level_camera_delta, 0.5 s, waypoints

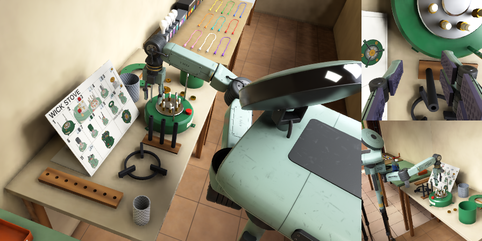R -41 778 994, 0 100 1, 97 0 -24, 49. Base. Camera 959, 7 67 74, 99 -10 0

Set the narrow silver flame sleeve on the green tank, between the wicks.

R444494364499485500525 B500500500
